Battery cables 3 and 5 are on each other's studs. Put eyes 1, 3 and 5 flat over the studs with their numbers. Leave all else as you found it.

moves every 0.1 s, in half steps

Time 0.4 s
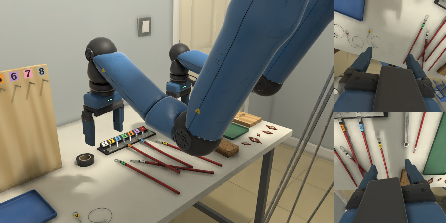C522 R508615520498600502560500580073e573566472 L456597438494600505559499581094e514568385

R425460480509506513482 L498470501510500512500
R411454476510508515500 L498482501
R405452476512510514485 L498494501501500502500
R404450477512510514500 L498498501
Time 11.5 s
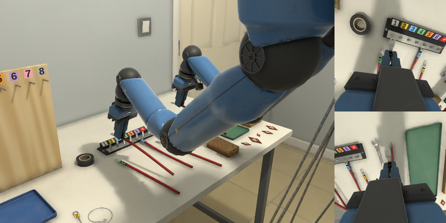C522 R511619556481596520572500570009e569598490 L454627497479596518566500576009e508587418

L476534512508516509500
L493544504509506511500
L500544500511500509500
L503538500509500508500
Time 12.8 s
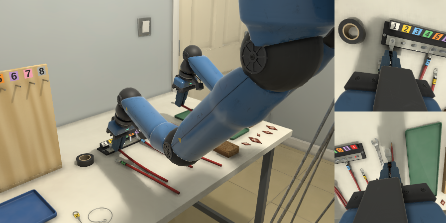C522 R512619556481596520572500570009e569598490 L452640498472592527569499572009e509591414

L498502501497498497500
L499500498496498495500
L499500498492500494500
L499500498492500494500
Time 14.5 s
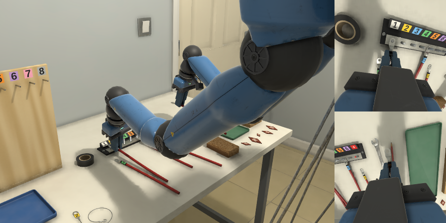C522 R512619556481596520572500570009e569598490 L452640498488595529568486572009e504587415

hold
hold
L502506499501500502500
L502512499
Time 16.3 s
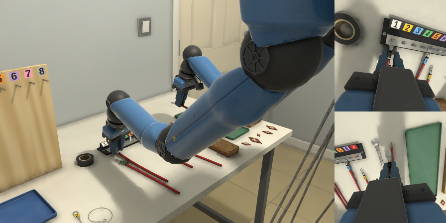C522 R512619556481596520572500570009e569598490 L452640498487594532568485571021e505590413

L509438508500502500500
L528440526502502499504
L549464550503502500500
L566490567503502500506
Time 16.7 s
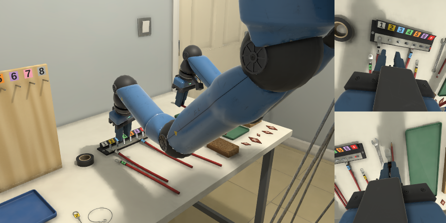C522 R512619556481596520572500570009e569598490 L458631504487593533569484570025e507588417

L571504571503502500500
L566504565503504500500
L550504549
L533500532503502500500
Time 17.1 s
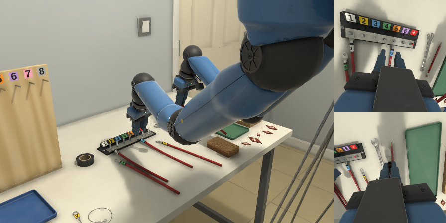C522 R512619556481596520572500570009e569598490 L472632518488593535571483569027e512583424

L517500514
hold
hold
hold
L501518502501500502497
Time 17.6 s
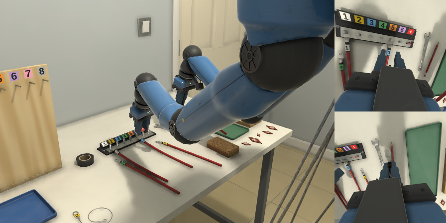C522 R512619556481596520572500570009e569598490 L474632519488593536571483568027e513582425

L503538503503500503494
L505546503
L505540503501498502500
L503532503
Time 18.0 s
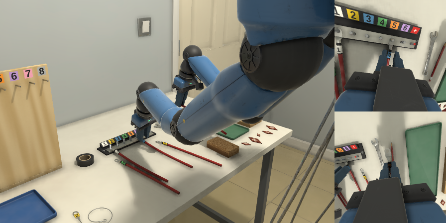C522 R512619556481596520572500570009e569598490 L475640520487592537571483568021e514583425

L501524502
L503512500
L503504500
hold
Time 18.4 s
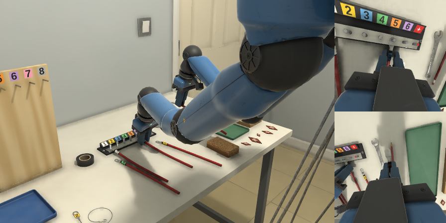C522 R512619556481596520572500570009e569598490 L475644521486592537571483569021e514583425

L500498500500500500479
hold
hold
hold
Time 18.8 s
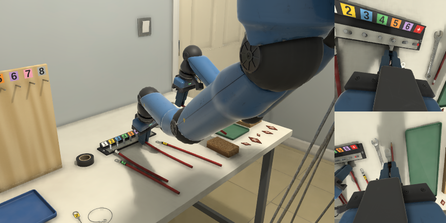C522 R512619556481596520572500570009e569598490 L475644521486592537571483569010e514583425

hold
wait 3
L500492500499500498500
L500486500497502497500
L500482500496502495500
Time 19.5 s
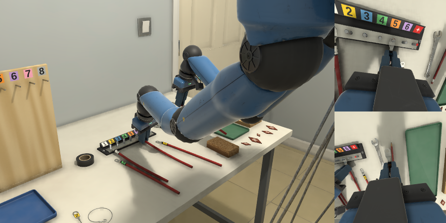C522 R512619556481596520572500570009e569598490 L475643521487592536571483569009e513582426

L500482500496500495500
L500482500496500495500
L500482500496500495500
L500476500496500498500
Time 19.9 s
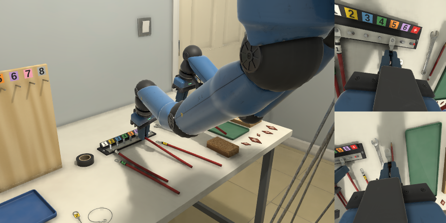C522 R512619556481596520572500570009e569598490 L475639521491594533570483569009e512579428

L499466498499500498500
L496450493499500498500
L488438484
L469454464
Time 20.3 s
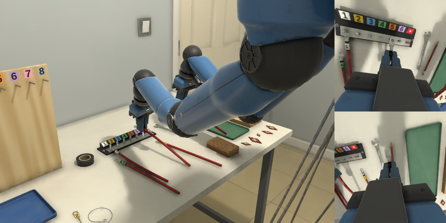C522 R512619556481596520572500570009e569598490 L474629519491594532570483569009e511579427

L450484445
L454510450501500502500
L470526468505500506500
L487536485507500508500
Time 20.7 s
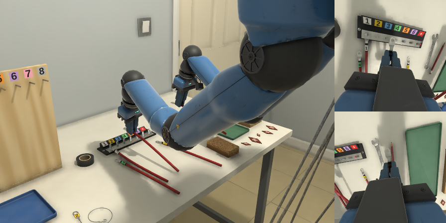C522 R512619556481596520572500570009e569598490 L465630510489593534571483569009e509586420

L496540495508500509500
L500538500509500508500
L502532499508500506500
L499518498504500505500
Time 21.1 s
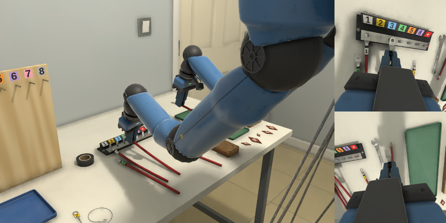C522 R512619556481596520572500570009e569598490 L464637509485591539572483568009e511591416

hold
hold
hold
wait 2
L502504499
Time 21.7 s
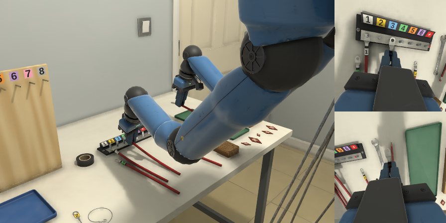C522 R512619556481596520572500570009e569598490 L464639509483590540572483568009e512591415

L502508499
L500508500
L498504501
L497502503
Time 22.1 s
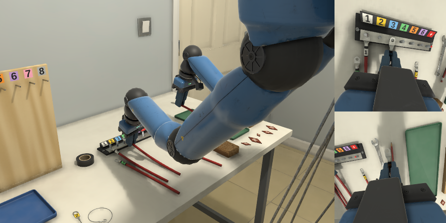C522 R512619556481596520572500570009e569598490 L464640509483590540572483568009e511591415

L497502503
L498502501497500497500
L500500500495500494500
L500500500493500492500
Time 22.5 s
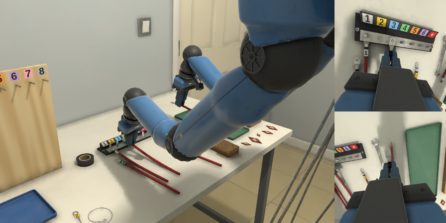C522 R512619556481596520572500570009e569598490 L464641509485591538571483568009e510589417

L502500499495500494500
L502498499496500495500
hold
hold
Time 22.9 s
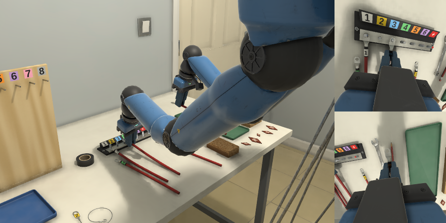C522 R512619556481596520572500570009e569598490 L464641509489593535571483569009e509587419

L500506500
L500512500
L502514499
L502512499
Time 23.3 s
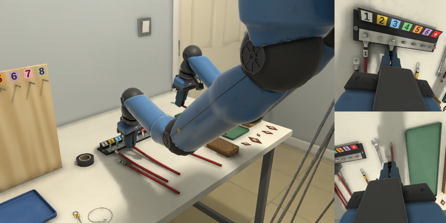C522 R512619556481596520572500570009e569598490 L464643509489593535571483569009e509587419

L502508499
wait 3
L502500499500500500512
hold
hold
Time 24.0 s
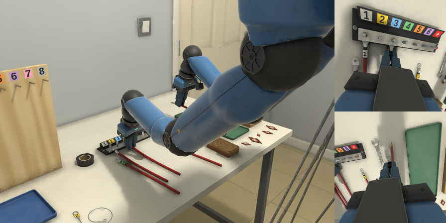C522 R512619556481596520572500570009e569598490 L464644509488593535571483569009e509587418

hold
hold
hold
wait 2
R484502482 L497480497
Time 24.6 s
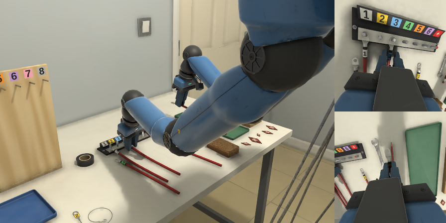C522 R512619556481596520572500570009e569598490 L464644509488593535571483569021e509587418

R466506463 L495458494500500500503
R447508445 L488440484
R433512431 L481434469500500500514
R426514424 L474446446
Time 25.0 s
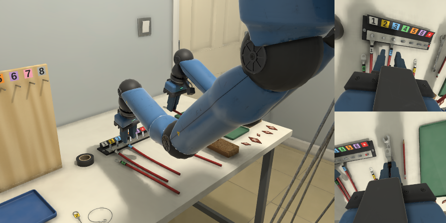C522 R501621545481596520572500570009e565598484 L461633506488593535571483569035e508589416

R425514422 L467462428500500500512
R425514422 L464474418
R426516424 L464478415499500498509
R436520431498498501500 L466482421
